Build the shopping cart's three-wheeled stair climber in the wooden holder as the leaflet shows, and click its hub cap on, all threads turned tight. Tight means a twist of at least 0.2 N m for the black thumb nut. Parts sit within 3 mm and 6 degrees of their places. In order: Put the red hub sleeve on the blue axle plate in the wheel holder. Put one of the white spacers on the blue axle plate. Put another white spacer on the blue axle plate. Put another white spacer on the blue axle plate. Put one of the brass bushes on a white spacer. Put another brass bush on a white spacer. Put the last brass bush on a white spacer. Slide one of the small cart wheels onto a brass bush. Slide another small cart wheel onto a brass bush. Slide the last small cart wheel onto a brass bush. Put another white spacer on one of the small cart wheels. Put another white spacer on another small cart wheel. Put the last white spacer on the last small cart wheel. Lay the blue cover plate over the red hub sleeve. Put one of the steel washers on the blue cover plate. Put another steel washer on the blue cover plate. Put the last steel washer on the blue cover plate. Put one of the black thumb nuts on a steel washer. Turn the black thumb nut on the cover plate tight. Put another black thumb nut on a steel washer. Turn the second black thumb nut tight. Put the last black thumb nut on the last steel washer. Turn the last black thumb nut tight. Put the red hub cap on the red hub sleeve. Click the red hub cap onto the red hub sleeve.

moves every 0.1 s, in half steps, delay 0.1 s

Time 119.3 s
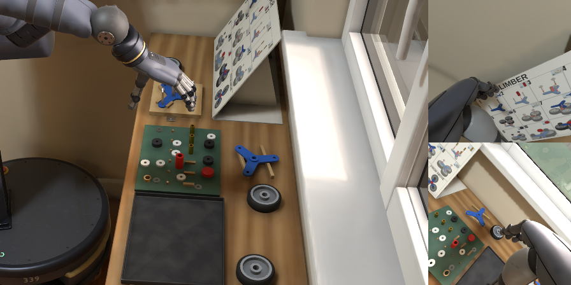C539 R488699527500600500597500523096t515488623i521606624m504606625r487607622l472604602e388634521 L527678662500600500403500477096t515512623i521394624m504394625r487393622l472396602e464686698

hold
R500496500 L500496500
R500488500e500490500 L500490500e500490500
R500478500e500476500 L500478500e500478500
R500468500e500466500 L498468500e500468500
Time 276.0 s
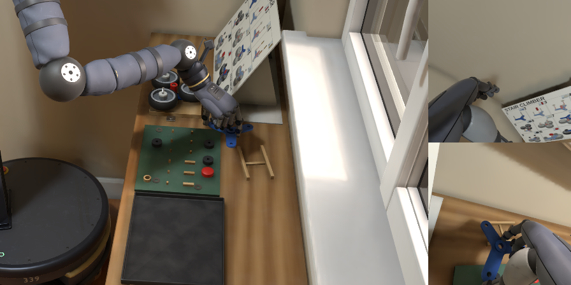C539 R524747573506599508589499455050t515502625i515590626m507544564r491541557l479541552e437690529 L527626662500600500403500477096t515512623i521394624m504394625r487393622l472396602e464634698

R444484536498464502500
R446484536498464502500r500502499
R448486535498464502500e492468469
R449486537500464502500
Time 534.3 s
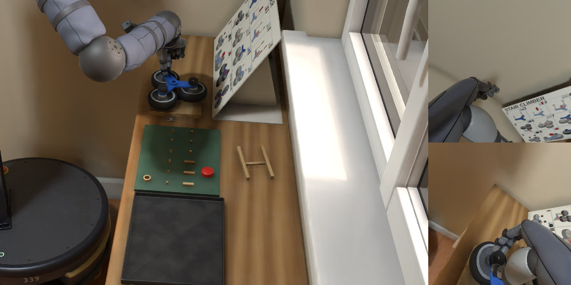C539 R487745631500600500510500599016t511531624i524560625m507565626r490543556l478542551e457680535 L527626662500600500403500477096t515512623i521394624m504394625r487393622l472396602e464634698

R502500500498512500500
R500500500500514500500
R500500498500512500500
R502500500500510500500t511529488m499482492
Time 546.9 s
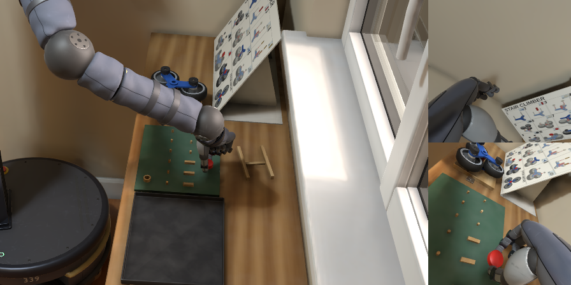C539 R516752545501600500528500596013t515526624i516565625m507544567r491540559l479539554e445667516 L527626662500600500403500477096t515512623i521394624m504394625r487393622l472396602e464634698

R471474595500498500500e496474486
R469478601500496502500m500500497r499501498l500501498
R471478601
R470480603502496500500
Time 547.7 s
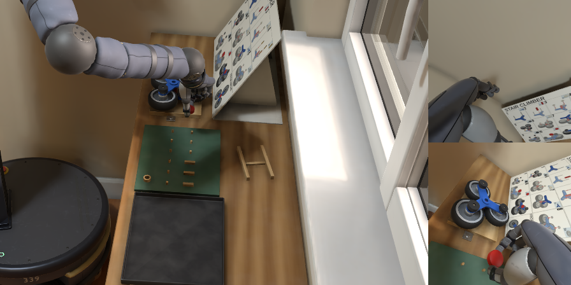C539 R504742587500600499523500597013t516526624i516565625m507545563r490543556l478542551e446663515 L527626662500600500403500477096t515512623i521394624m504394625r487393622l472396602e464634698

R469482601502498500500
R469482601502496502500e531524534
R469486599500496502500
R474490586
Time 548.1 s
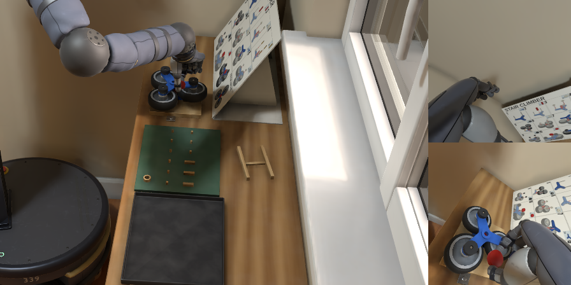C539 R497739609500600500521500598013t516526624i516565625m507545563r490543556l478542551e451668520 L527626662500600500403500477096t515512623i521394624m504394625r487393622l472396602e464634698

R479496566500498500500
R489498536
hold
hold
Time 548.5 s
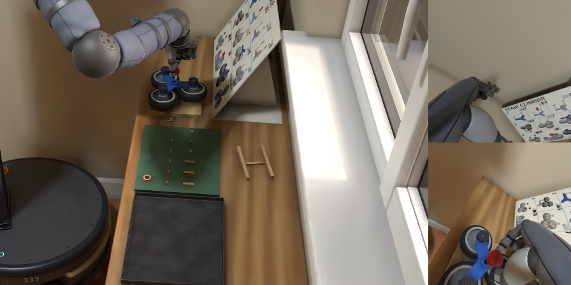C539 R494738620500600500520500598013t516526624i516565625m507545563r490543556l478542551e456673527 L527626663500600500403500477096t515512623i521394624m504394625r487393622l472396602e464634698

hold
R500500500
hold
R500508502
R500524502
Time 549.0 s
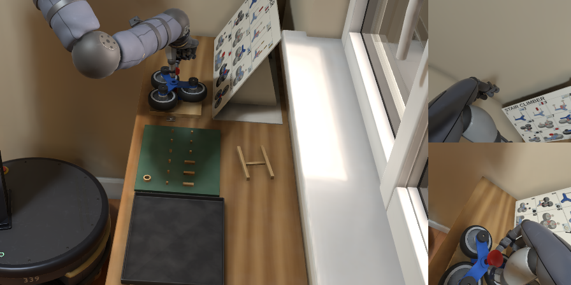C539 R494738620500600500520500598013t516526624i516565625m507545563r490543556l478542551e456673527 L527626662500600500403500477096t515512623i521394624m504394625r487393622l472396602e464634698

R500530500
R500526500502500498500
R500518500
R500516500500500500500
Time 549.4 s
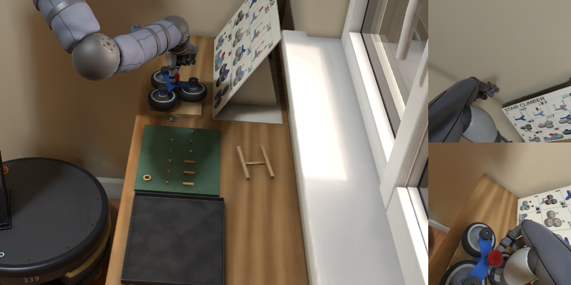C539 R494743620500600500520499598013t516526624i516565625m507545563r490543556l478542551e455675528 L527626662500600500403500477096t515512623i521394624m504394625r487393622l472396602e464634698

R500510500
hold
hold
hold
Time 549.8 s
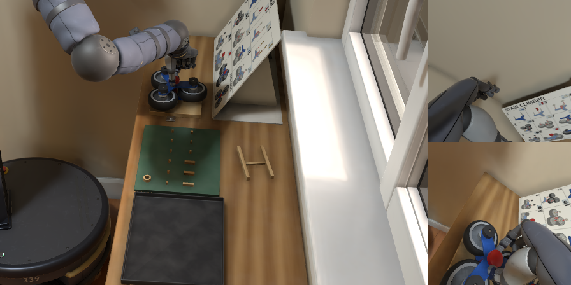C539 R494745620500600501520499598013t516526624i516565625m507545563r490543556l478542551e455676529 L527626662500600500403500477096t515512623i521394624m504394625r487393622l472396602e464634698

Rt500506499i500495499
Rt501500500i500499500
Rt500498500i500501500
Rt500497500i500503500
hold
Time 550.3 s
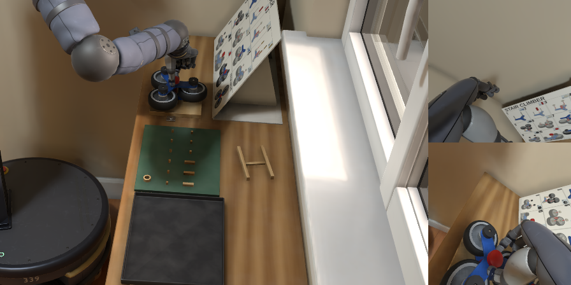C539 R494745620500600501520499598016t516525624i515566626m507545563r490543556l478542551e455676529 L527626662500600500403500477096t515512623i521394624m504394625r487393622l472396602e464634698

hold
Ri500503500m500499505r500499502l500499501
Rt499500500m500499506r500498506l500498505
R498496500m499500507r500499505l500499504
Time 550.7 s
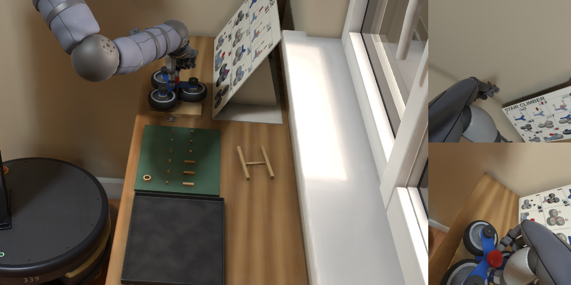C539 R494745620500600500520499598019t516523624i515570625m507544565r490542557l478541551e455676529 L527626662500600500403500477096t515512623i521394624m504394625r487393622l472396602e464634698

R498488500m499500506r500499503l501499506
R500480500m500500505r500498504
R498476498498500500500m500500502l501499504
R498482498m500500502l500500502
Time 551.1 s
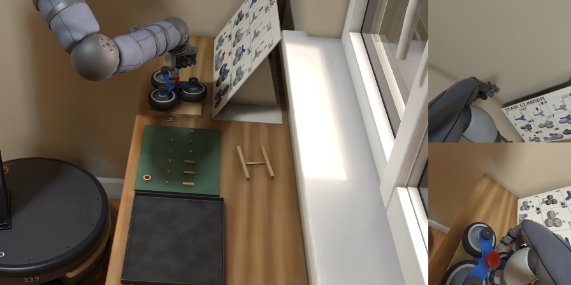C539 R494742620500600500520499598019t515523624i515571625m506543573r490540563l479539558e455675528 L527626662500600500403500477096t515512623i521394624m504394625r487393622l472396602e464634698

Rr500500502
Rr500501501
Rr500501501
hold
Rt500504500i500495500
hold
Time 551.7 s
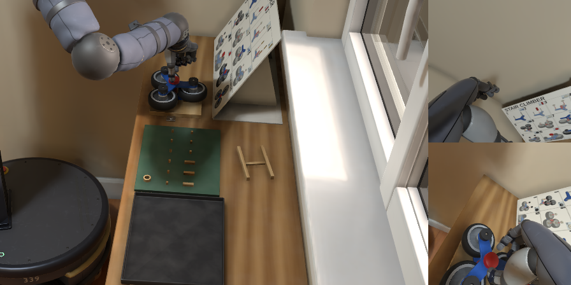C539 R494741620500600500520500598019t515523624i515571625m506543574r490540566l478539559e455674528 L527626662500600500403500477096t515512623i521394624m504394625r487393622l472396602e464634698

Rt500504500i500495500
Rt500503500i500495500
Rt500503500i500495500
Rt500503500i500494500
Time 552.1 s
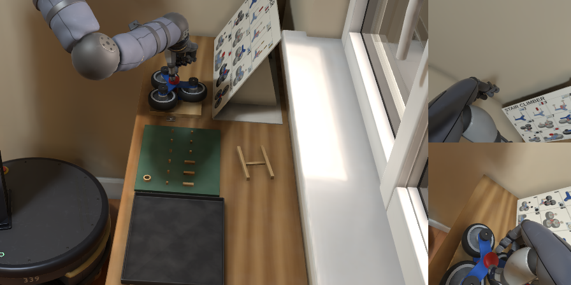C539 R494741620500600500520500598011t515528624i515565626m506543574r490540566l478539559e455674528 L527626662500600500403500477096t515512623i521394624m504394625r487393622l472396602e464634698

Rt499504500i500494500
Rt500504500i501494500
Rt500504500i501494500
Rt500504500i501494500
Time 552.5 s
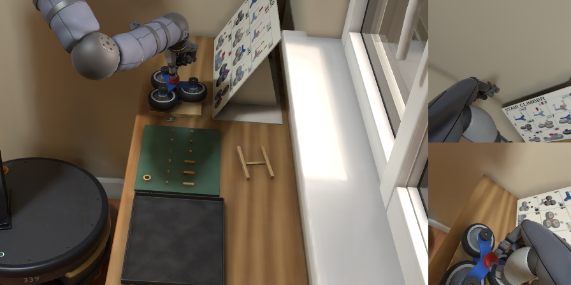C539 R494741620500600500520500598003t515532624i516558626m506543574r490540566l478539559e455674528 L527626662500600500403500477096t515512623i521394624m504394625r487393622l472396602e464634698

Rt500504500i501494499
Rt500504500
Rt500504500
Rt500504500
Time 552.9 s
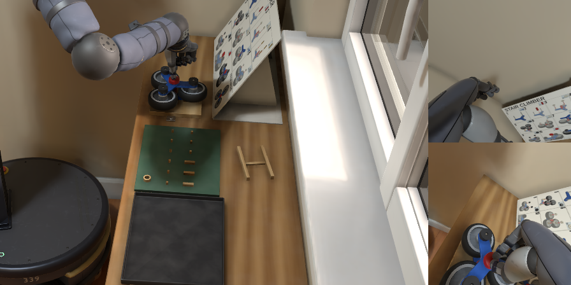C539 R494741620500600500520500598000t515537624i517551625m506543574r490540566l478539559e455674528 L527626662500600500403500477096t515512623i521394624m504394625r487393622l472396602e464634698

R500502500t500504500
R500510500t500505500
R500516500t500506498i500496498
R498518498t501511496i501490497m500500497r500500497l501500497
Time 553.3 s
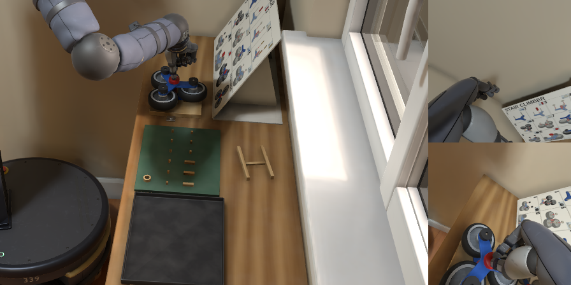C539 R494741620500600500520500598000t515539625i517551625m506543574r490540566l478539559e455675528 L527626662500600500403500477096t515512623i521394624m504394625r487393622l472396602e464634698

R498526498t503527487i504476488
R499532496t507542475i509462474m500500497r500500497
R499534496t508547469i510459468m500500497r500500497l500500498
Rm500500497l500500498
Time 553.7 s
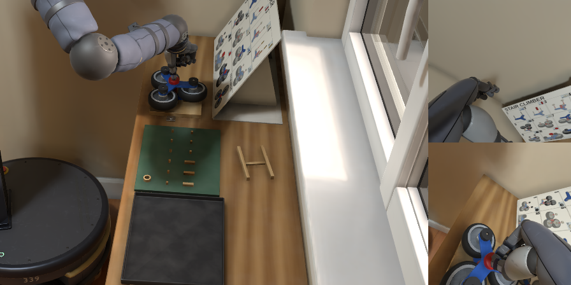C539 R494742621501600501520499598000t514539624i518547624m506543571r490540562l479539557e455675529 L526626662500600500403500477096t515512623i521394624m504394625r487393622l472396602e464634698

Rm500500497r500500497l501501498
Rm500500497r500500497l501501498
Rt509547469i510460469m500500497l500501498
R499522496t507543474i508465474m500500499l500500499
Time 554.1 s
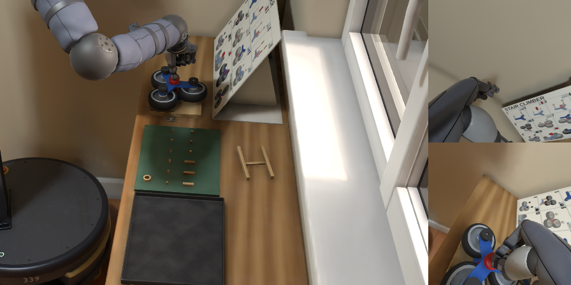C539 R494742621501600500520499598000t514539624i518546624m506544567r491540559l479540554e455675529 L526626662500600500403500477096t515512623i521394624m504394625r487393622l472396602e464634698

R499502496t504522489i503486491m500500503r500500502l500500502
R499492496t503492500i498516501m500500506r500499504l501498503
R502490498t504479501i497526501m500500506r499500507l500499505
Rt502479502m500500502r499501505
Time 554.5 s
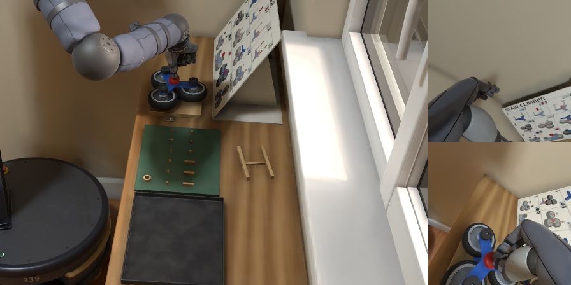C539 R494741620500600499520501598000t514539623i517554624m506543571r491539561l479539556e455675528 L528626663500600500403500477096t515512623i521394624m504394625r487393622l472396602e464634698

Ri499514501m500500502l500500503
Rt500495500m500500502
Rr500500501
hold
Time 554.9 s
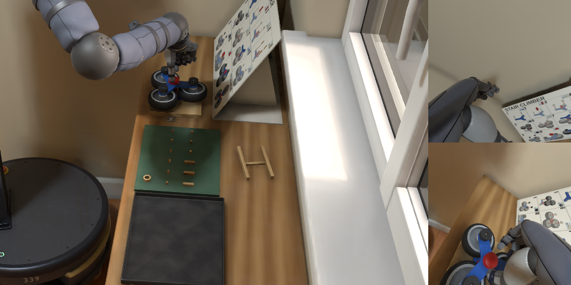C539 R494740620500600500520500598022t515521624i515573625m506543574r490540566l479539559e455674528 L527626662500600500403500477096t515512623i521394624m504394625r487393622l472396602e464634698

hold
R498498500
hold
R500504500
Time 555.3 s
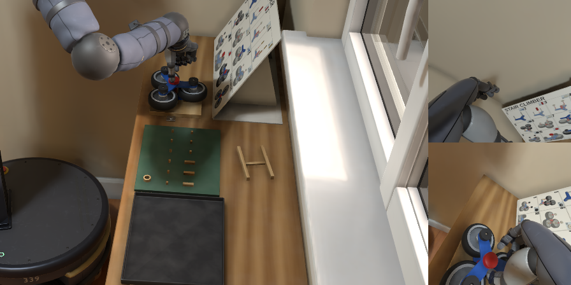C539 R494740620500600500520500598022t515521624i515573625m506543574r490540566l479539559e455674528 L527626662500600500403500477096t515512623i521394624m504394625r487393622l472396602e464634698

R500516500
R500524500
R498524500
R498518500
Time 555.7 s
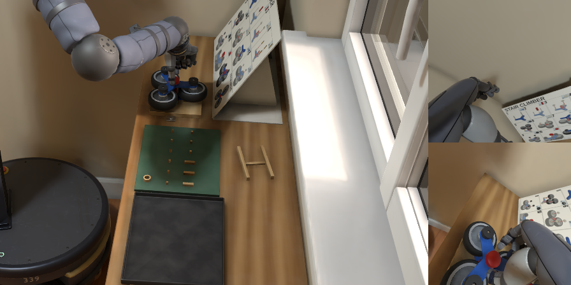C539 R494744620500600500520500598022t515521624i515573625m506543574r490540566l479539559e455675528 L527626662500600500403500477096t515512623i521394624m504394625r487393622l472396602e464634698

R498510500
hold
hold
Rt500504500i500495500
Rt500505500
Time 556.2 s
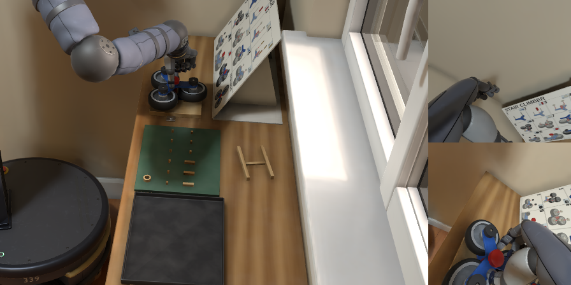C539 R494746620500600500520500598023t515520624i515573625m506543574r490540566l479539559e454676529 L527626662500600500403500477096t515512623i521394624m504394625r487393622l472396602e464634698

Ri500494500
Rt500504500i500494500
Rt500504500i500494500
Rt500504500i500499499
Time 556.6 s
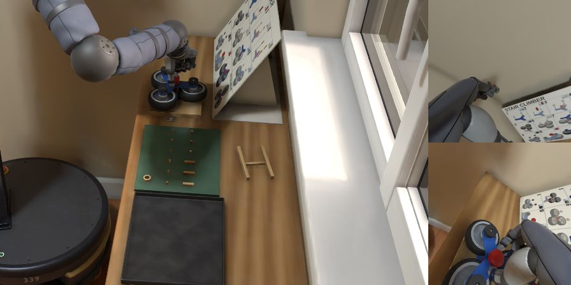C539 R494746620500600500520500598015t515525624i515568626m506543574r490540566l479539559e454676529 L527626662500600500403500477096t515512623i521394624m504394625r487393622l472396602e464634698

Rt500501500i500496499
Rt501506499i501491498m500500499r500500498l500500499
Rt501508498i502488498m500500497r500500497l501500497
R500498500
R500496500t500508498m500500497r500500497l501501497
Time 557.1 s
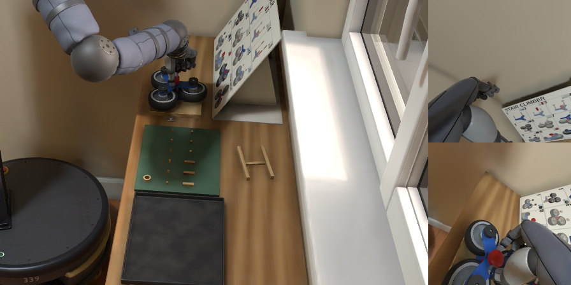C539 R494746620500600500520500598013t515527624i515567626m506543573r490540565l479539558e454676529 L527626662500600500403500477096t515512623i521394624m504394625r487393622l472396602e464634698

Ri501489497m500500497r500500497
Rt500507498i501490497m500500497l500500498
Rm500500497r500500497l500500498
Rm500500497l500500498
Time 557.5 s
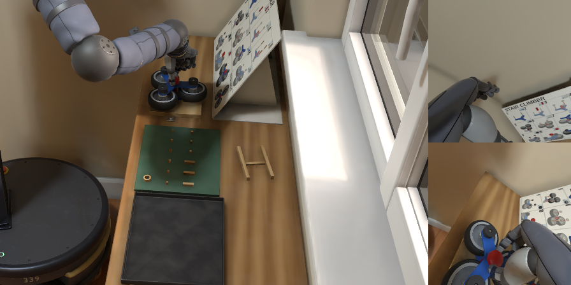C539 R494745620500600500520500598011t515528624i515565626m506544569r490540561l479540555e455676529 L527626662500600500403500477096t515512623i521394624m504394625r487393622l472396602e464634698

Rt501506499i501492498
Rt500503500i500497500m500500501r500500501l500500501
Rt500500499i500501500m500500502
Rt500499500i500501500
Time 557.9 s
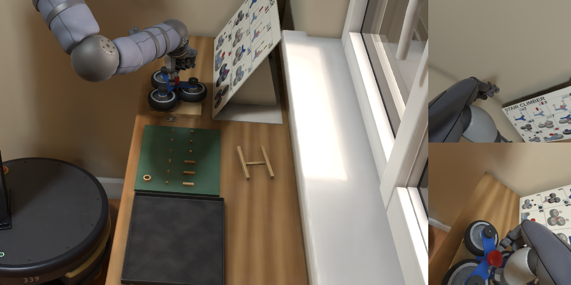C539 R494745620500600500520500598013t515526624i515566626m507544567r490540560l479540554e455676529 L527626662500600500403500477096t515512623i521394624m504394625r487393622l472396602e464634698

Rt500498500i500502500
Rt500496500i500503499
R500500500t500489500i500513499m500500502r500500502l500500502
Rt500481500i500519499
Rt500483500i500517500m500500505r500500502
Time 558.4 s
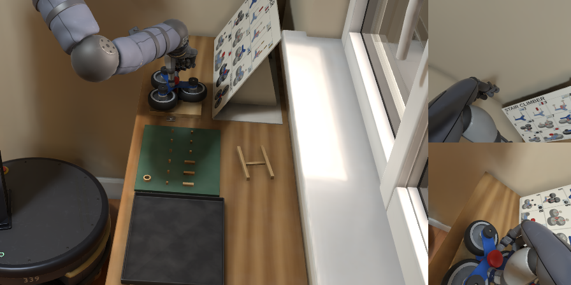C539 R494745620500600500520500598022t515521624i515572626m507544569r490540561l479540555e455676529 L527626662500600500403500477096t515512623i521394624m504394625r487393622l472396602e464634698

Rr500500502l500500502
Rt500496500r500500502
Rr500500502l500500502
R500496500m500500501r500500502
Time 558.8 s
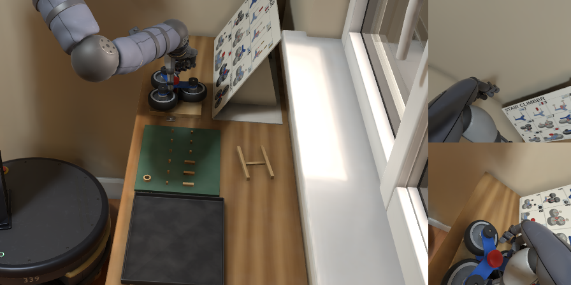C539 R494745620500600500520500598046t515505624i515589626m507544573r490540564l478540558e455676529 L527626662500600500403500477096t515512623i521394624m504394625r487393622l472396602e464634698

R500474500
R501448496l501500501
R505432477
R508424458
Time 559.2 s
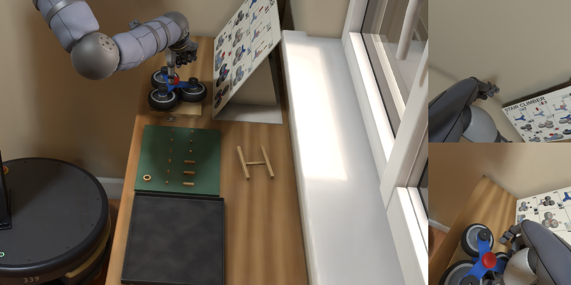C539 R494738619500600500520500598047t515504624i515589626m507544574r490540566l479540559e455674528 L527626662500600500403500477096t515512623i521394624m504394625r487393622l472396602e464634698

R512422442
R516426437
R515438445
R510454458
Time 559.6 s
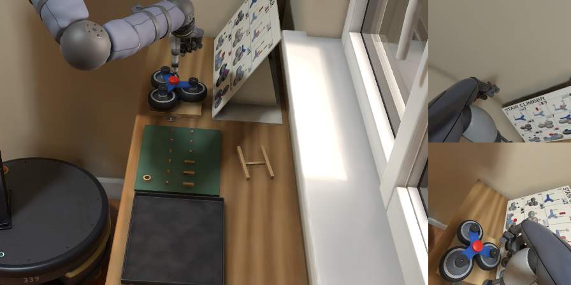C539 R497722607501600500520500598047t515504624i515589626m507544574r490540566l479540559e452663519 L527626662500600500403500477096t515512623i521394624m504394625r487393622l472396602e464634698

R505474477
R501492494
hold
hold
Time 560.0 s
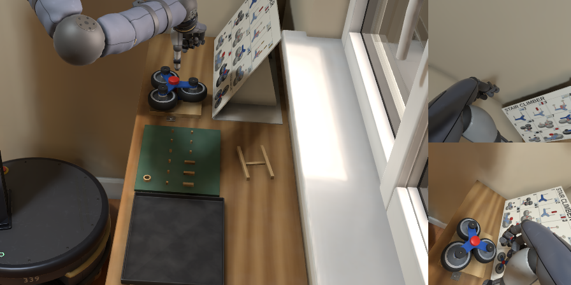C539 R498717603500600500520500598047t515504624i515589626m507544574r490540566l479540559e450658515 L527626662500600500403500477096t515512623i521394624m504394625r487393622l472396602e464634698

R500500500
hold
hold
hold
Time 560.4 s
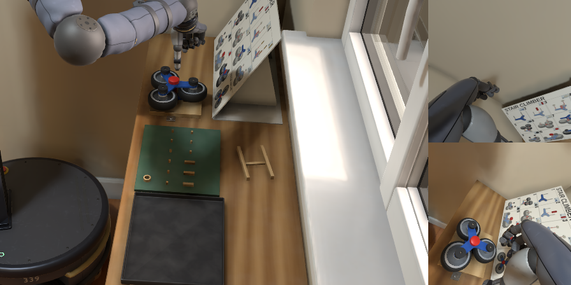C539 R498717603500600500520500598047t515504624i515589626m507544574r490540566l479540559e450658515 L527626662500600500403500477096t515512623i521394624m504394625r487393622l472396602e464634698

hold
hold
hold
hold
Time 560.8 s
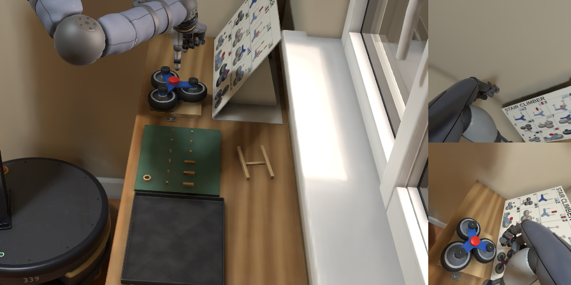C539 R498717603500600500520500598047t515504624i515589626m507544574r490540566l479540559e450658515 L527626662500600500403500477096t515512623i521394624m504394625r487393622l472396602e464634698

done
